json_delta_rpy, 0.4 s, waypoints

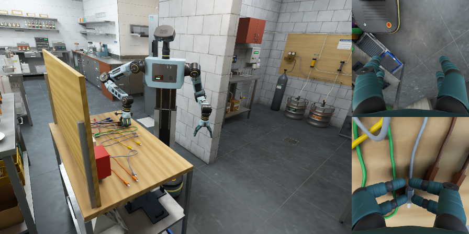R 274 -291 852, 10 -13 -99, -80 -59 0, 4, tips 19 -16 108, 19 5 108, -19 9 108, -19 -13 109. L 271 339 834, 0 0 -100, 0 100 0, 112, tips 19 66 131, 19 -66 131, -19 -66 131, -19 66 131. Base. Camera 1625 167 1540, -92 -3 -39, -6 100 5

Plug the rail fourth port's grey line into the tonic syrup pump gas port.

{"right": {"position": {"x": -0.1, "y": -0.2, "z": -0.6}, "rotation": {"roll": -0.1, "pitch": -0.1, "yaw": -0.1}, "grip": 0.00, "thumb": {"thumb_x": 0.0, "thumb_y": 1.6, "thumb_z": 0.2}, "index": {"index_x": 0.0, "index_y": -2.6, "index_z": -0.1}, "middle": {"middle_x": 0.0, "middle_y": -2.2, "middle_z": -1.1}, "ring": {"ring_x": 0.0, "ring_y": 3.3, "ring_z": -1.6}}, "left": {"position": {"x": -0.1, "y": -0.1, "z": 0.1}, "rotation": {"roll": 0.1, "pitch": 0.0, "yaw": 0.0}, "thumb": {"thumb_x": 0.0, "thumb_y": 0.1, "thumb_z": 0.0}, "ring": {"ring_x": 0.0, "ring_y": 0.1, "ring_z": -0.1}}, "base": {"forward": -0.1, "left": -0.1, "turn_left": 0.0}}
